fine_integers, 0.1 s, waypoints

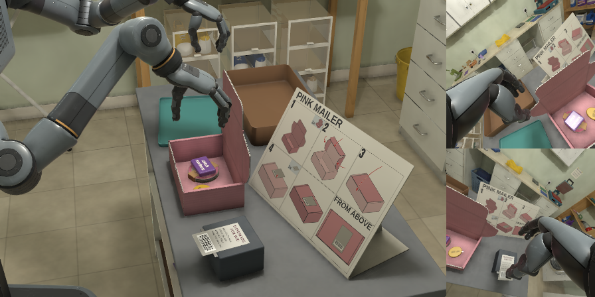R 612 -152 362, -2 4 -100, 100 8 -1, 80, tips 17 -2 124, 28 94 125, 6 95 125, -17 95 121. L 609 223 348, 2 -11 -99, -99 -16 -1, 40, tips 17 -19 123, 26 -76 125, 6 -75 124, -15 -76 121. Base. Camera 720 -1289 1044, -4 83 -56, 100 4 -1
61211,-15229,36163,-21079,-22786,-262,7968,1703,-151,12367,2790,9418,12489,560,9517,12458,-1690,9496,12112,60912,22292,34826,23336,-19964,1345,3971,1685,-1904,12348,2617,-7588,12498,560,-7460,12443,-1515,-7572,12145,0,0,0

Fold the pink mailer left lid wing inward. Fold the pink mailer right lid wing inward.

65443,-11331,34849,-20491,-23039,-621,5853,1702,1010,12366,2687,8236,12489,560,8309,12458,-1590,8298,12112,63104,24574,30673,23812,-19031,1841,3472,1691,-2132,12300,2622,-7292,12448,560,-7300,12445,-1525,-7183,12145,-72,0,5
